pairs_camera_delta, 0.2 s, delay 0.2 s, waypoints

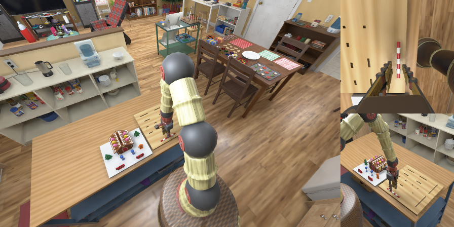R -28 162 1037, -2 63 78, 56 65 -51, 31. Base. Camera 1850, 0 -62 -78

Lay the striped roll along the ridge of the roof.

position x=+10 y=+8 z=+14 rotation rx=+0.1 ry=+1.8 rz=+0.6 | base forward=+0 left=-1 turn_left=+0.0
